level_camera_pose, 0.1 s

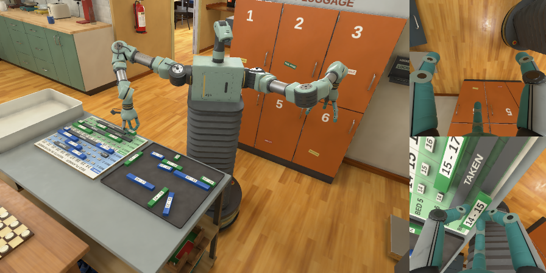R -390 846 1272, 0 100 0, 52 0 86, 16, tips 0 -24 147, 6 11 141, -6 11 142. L 679 647 1230, 0 100 0, -100 0 -1, 142, tips 0 82 147, 71 -41 147, -71 -41 147. Base. Camera 904, 3 56 83, 100 -6 0
R403712568500600500552500586016t500500500i500500500m500500500 L670662558500600500400500499142t500500500i500500500m500500500 B500500500

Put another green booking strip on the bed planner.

R402714568499600500552500586001t500524488i490486490m511486490
